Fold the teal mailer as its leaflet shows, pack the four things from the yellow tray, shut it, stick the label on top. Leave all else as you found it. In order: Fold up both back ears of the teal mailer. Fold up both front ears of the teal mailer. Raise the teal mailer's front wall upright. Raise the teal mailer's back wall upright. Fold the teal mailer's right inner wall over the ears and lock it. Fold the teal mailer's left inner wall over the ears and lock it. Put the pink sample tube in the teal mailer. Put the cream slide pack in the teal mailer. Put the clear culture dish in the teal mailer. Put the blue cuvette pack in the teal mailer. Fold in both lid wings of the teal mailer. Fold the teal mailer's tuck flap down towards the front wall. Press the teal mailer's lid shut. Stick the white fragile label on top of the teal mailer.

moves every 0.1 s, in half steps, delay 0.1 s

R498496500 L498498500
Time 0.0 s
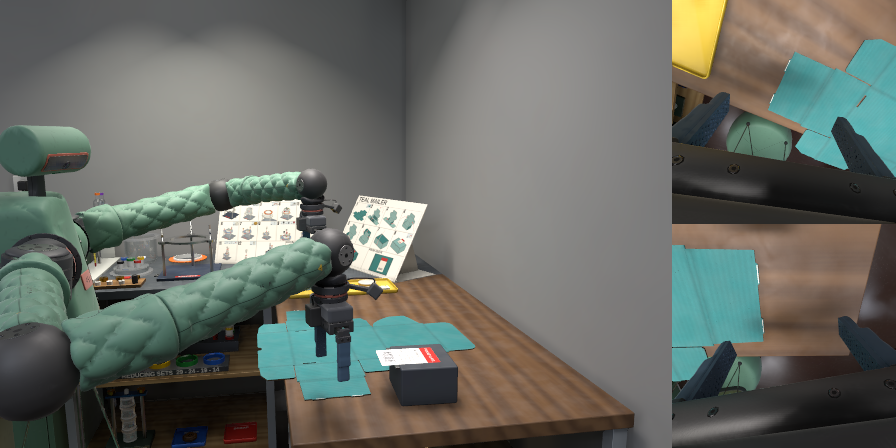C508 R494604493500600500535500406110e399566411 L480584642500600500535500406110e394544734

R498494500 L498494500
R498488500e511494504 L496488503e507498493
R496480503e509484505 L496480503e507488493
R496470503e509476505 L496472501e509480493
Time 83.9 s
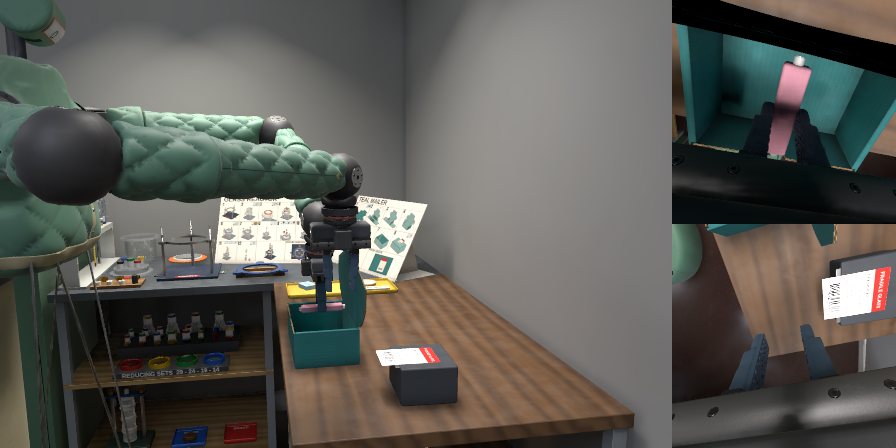C508 R499570507500600500599500514036e417500412 L487603570500600500515500401023e448493679

L501572503e506546475
L497558501
L496544501
L497528501
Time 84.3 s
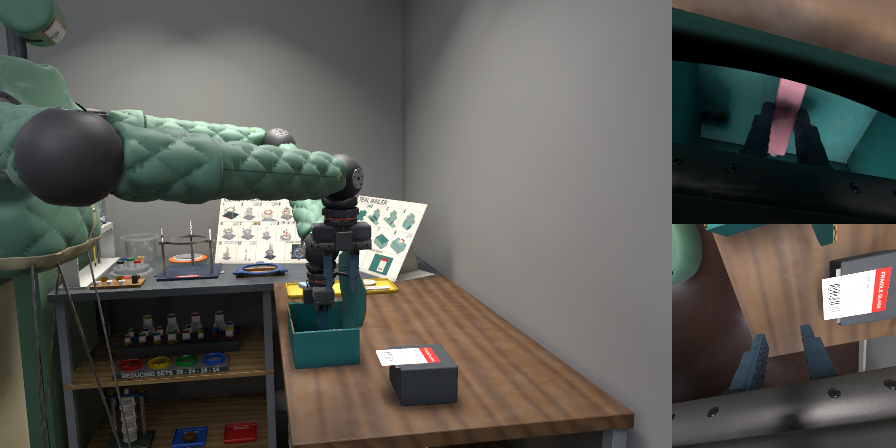C508 R499571507499600500599501514036e417500412 L487618570500600500515500401023e449502676

L497522503500500500508
L499510502
hold
L497496501
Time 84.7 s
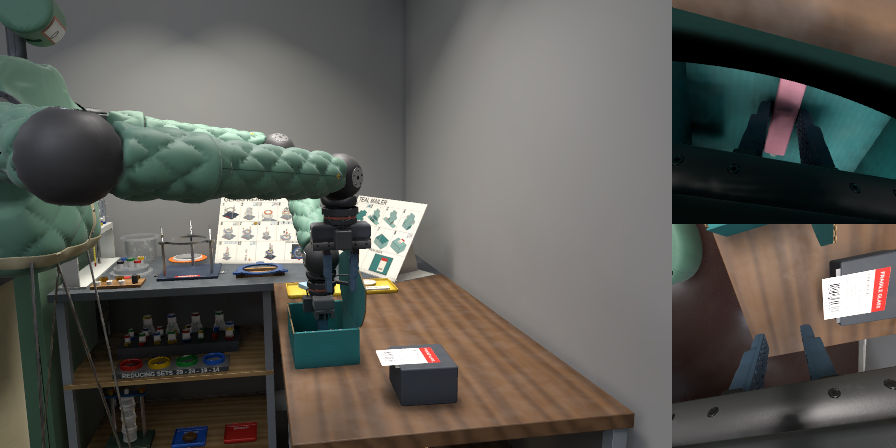C508 R499571507500600500599500514036e417500412 L488622570500600501515501401031e449506674

hold
hold
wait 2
L499452502e502480501
L499406502e500454513
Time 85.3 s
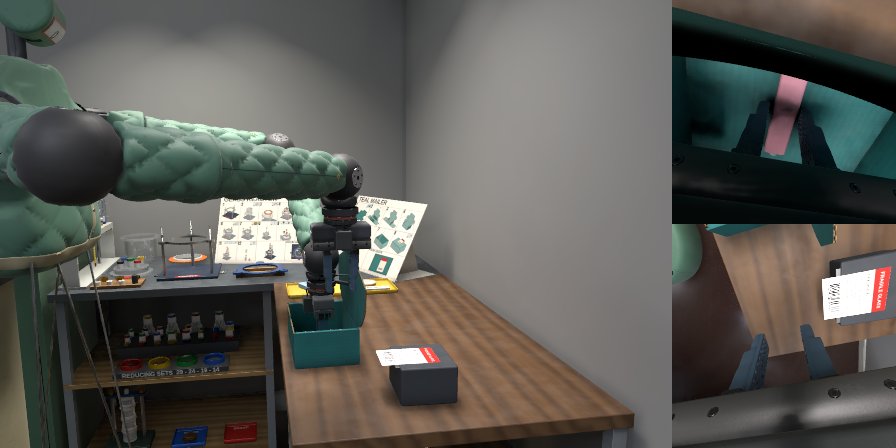C508 R499571507499600500599500514036e417500412 L487622570500600501515501401031e449506674

L497388501e500444513
L492398510500500500500e497450516
L487420540
L476450574500500500503
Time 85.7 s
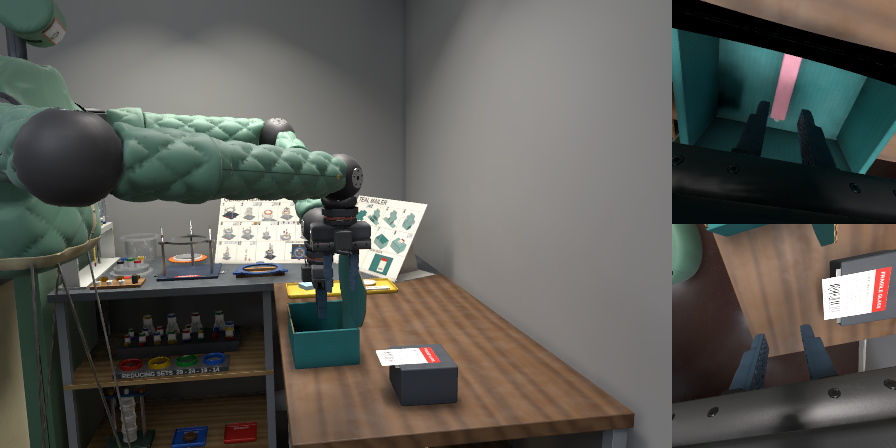C508 R499571507500600500599500514036e417500412 L487601570500600500515500401031e448493679

L469478595e464492577
L467492601e458494577
L466498605499502502500e454498576
L467498601e449500578
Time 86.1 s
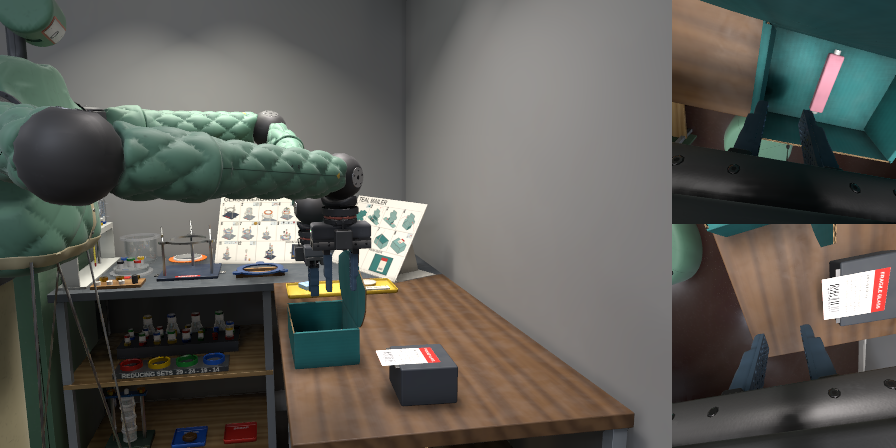C508 R499570507499600500599500514036e417500412 L481594589501600500515500401034e439488698

L467498603e446500575
L472498600e446500569
L490502602e449506559
L515504597500502500500e458508545
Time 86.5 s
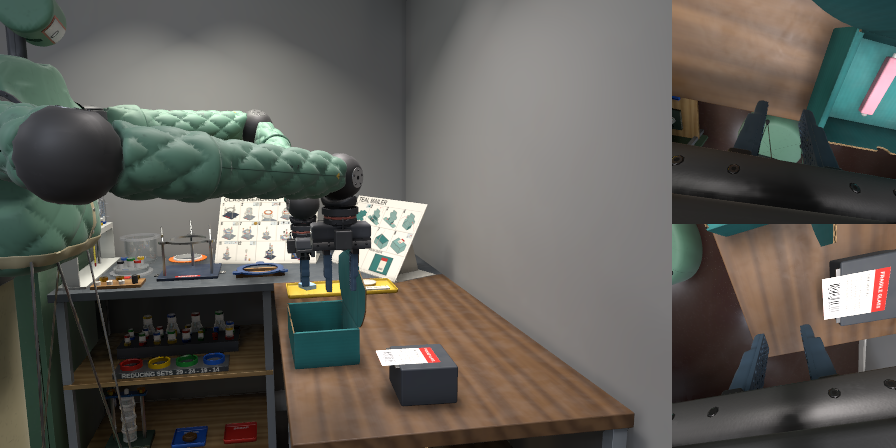C508 R499571507500600500599500514036e417500411 L475594612500600500514500401034e426486716

L542506591e468508534
L559506582e487506513
L567506579502502501500
L567508579
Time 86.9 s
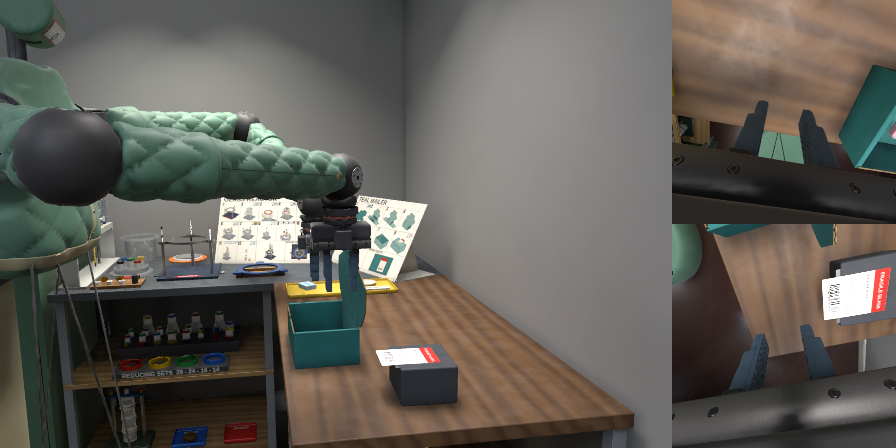C508 R499570507499600500599501514036e417500412 L483596632500600499513499401034e417486726

L564510580
L565506578501500498500
L565506578e511512491
L565506578501502498500e513512487
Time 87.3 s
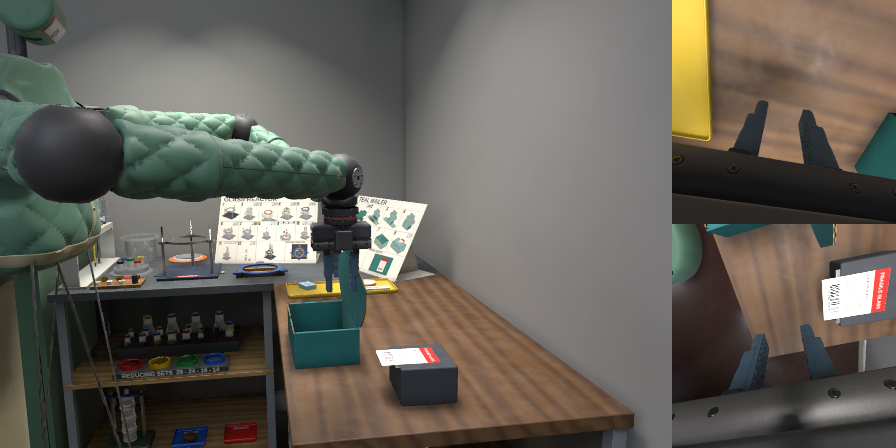C508 R499571508499600500599500514036e417499412 L498599650499600500512500401034e414489729

L567506579e518514483
L569506579
L565506578
L564508580
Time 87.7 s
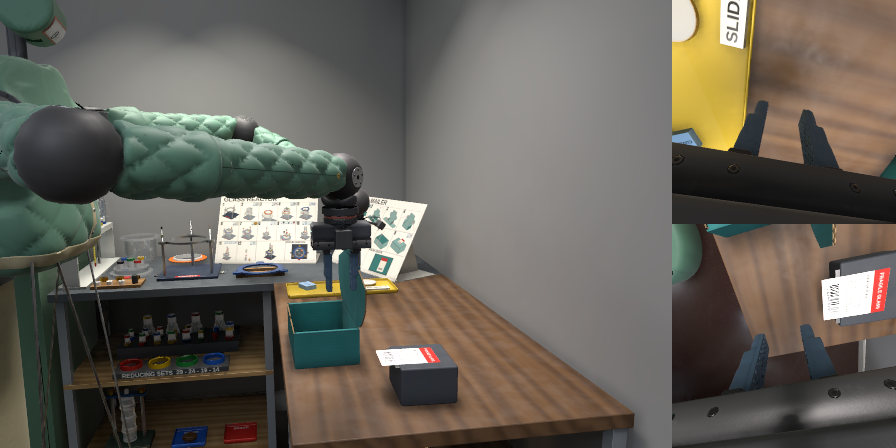C508 R499570508500600500599500514036e417500412 L514601668500600500511500401034e415490728

L566508580501502498500e534528467
L562506573e538524462
L537502541
L510496514
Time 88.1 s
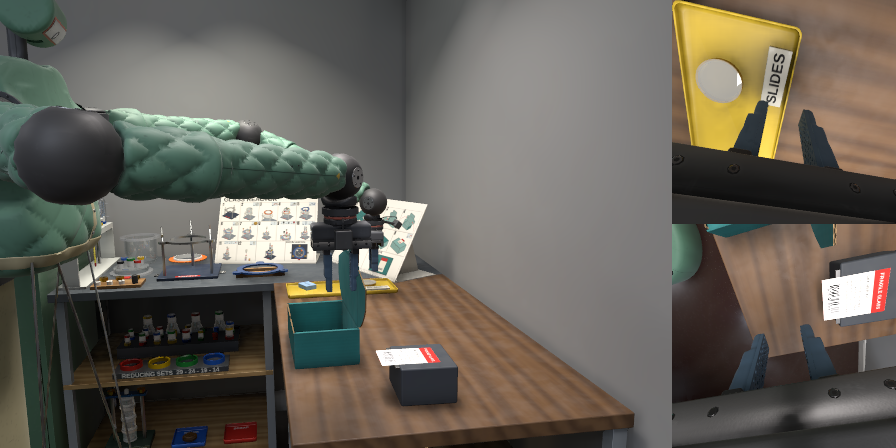C508 R499571508499600500599500514036e417500412 L528603685500600499510499401034e418494724

hold
L497494497
hold
hold
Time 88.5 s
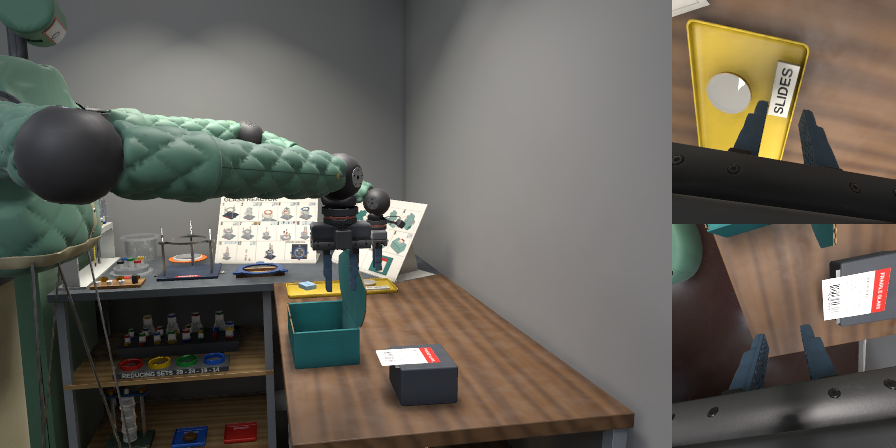C508 R499570508500600500599500514036e417500411 L530603687500600500510500401034e419494724

L499496497
L499496496
L497494495
hold
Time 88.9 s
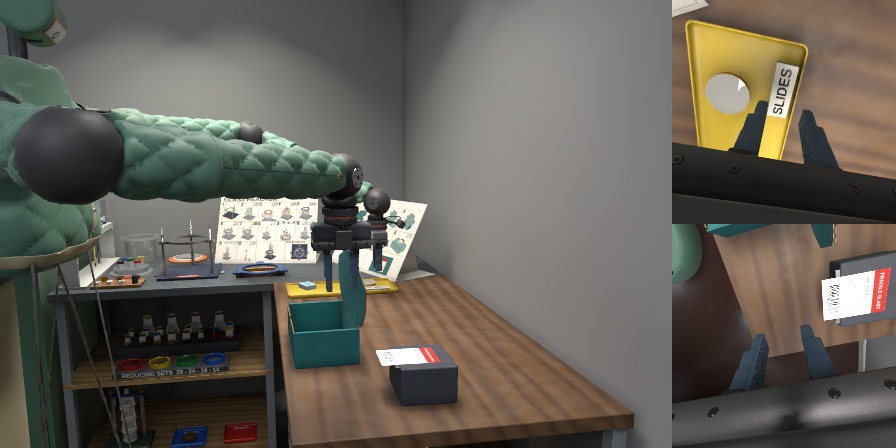C508 R499571508499600500599501514036e417500412 L530604687500600500510500401034e419494724

hold
hold
L498532499500498500500
L496566501500496500500
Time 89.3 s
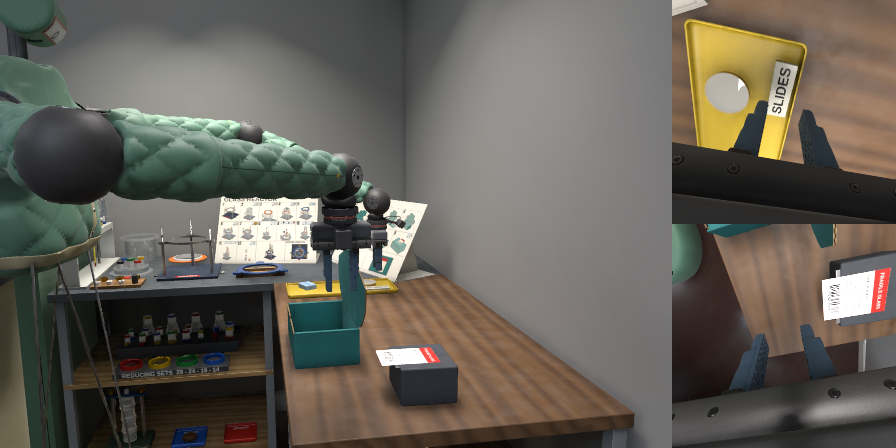C508 R499570508500600500599500514036e417500411 L530603687500600500510500401034e419494724

L494566500
L497548501e524538470
L497532501e524526470
L496524499
